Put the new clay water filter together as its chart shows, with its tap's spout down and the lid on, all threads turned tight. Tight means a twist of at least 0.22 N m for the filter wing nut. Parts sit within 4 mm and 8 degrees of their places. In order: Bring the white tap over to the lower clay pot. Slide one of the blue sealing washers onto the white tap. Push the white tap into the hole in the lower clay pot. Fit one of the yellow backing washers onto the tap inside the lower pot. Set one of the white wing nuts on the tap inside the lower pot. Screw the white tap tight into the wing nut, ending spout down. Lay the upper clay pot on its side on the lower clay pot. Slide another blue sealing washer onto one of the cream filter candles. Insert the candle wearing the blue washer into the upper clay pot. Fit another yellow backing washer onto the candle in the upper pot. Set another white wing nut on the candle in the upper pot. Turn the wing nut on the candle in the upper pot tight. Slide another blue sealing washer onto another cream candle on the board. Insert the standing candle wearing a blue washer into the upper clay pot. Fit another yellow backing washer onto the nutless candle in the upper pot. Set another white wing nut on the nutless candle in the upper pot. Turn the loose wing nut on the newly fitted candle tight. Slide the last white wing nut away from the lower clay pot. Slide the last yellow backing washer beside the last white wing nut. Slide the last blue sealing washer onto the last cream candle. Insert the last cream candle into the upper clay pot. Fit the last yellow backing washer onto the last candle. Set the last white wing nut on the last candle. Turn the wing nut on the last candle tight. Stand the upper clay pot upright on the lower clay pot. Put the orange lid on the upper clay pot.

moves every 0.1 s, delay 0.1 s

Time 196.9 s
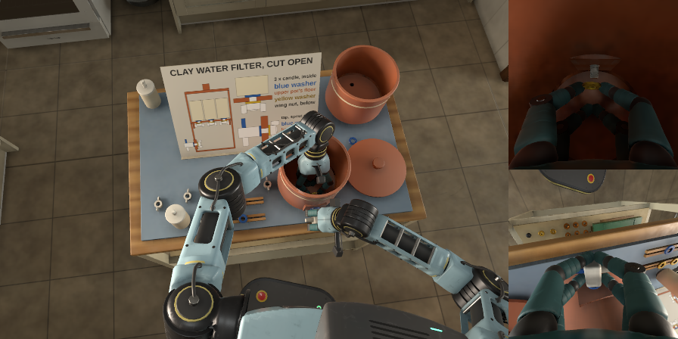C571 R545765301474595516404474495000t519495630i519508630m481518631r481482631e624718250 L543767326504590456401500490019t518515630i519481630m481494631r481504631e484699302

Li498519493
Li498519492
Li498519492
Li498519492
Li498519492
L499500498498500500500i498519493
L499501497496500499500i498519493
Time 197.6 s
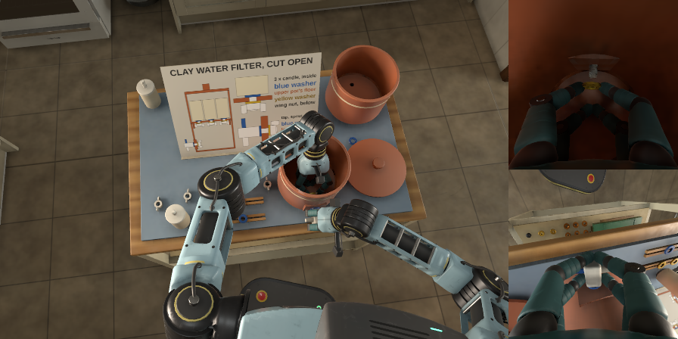C571 R545765301474595516404474495000t519495630i519508630m481518631r481482631e624718250 L542767326504590456401500490019t518515630i519481630m481494631r481504631e484699302

L499501496494500499500i498519493
L499501495493500499500i498519492
Ri500496498 L500500491494500499500i498519492
L500500487i498519492
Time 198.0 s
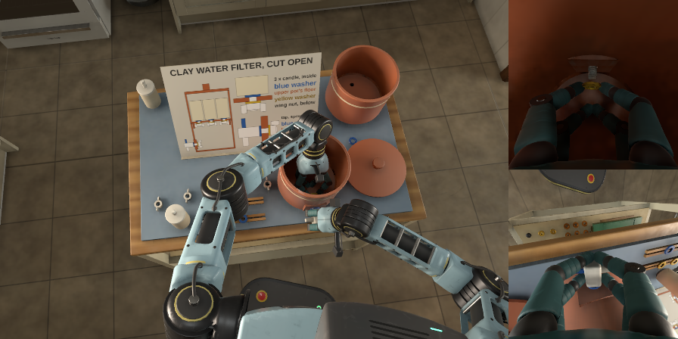C571 R545765301474595516404474496000t519495630i519508630m481518631r481482631e624718250 L542767325505587451401500490019t518515630i519481630m481494631r481504631e486699302

Ri500496499 L500500486i498519492
L500500487i498519492
L500499491i498519492
Li498519493
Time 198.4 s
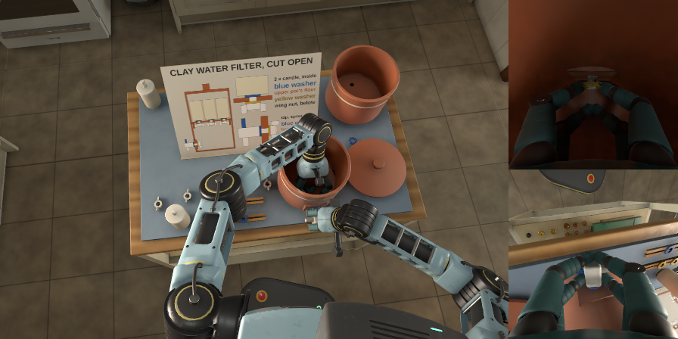C571 R545764301474595516404474495000t519495630i519508631m481518631r481482631e624718250 L542768322505585448401500490019t518515630i519481630m481494631r481504631e484700301

Li498519493
Li498519492
Li498519492
Li498519492
Lt500495498i499510497m500510495r500490495
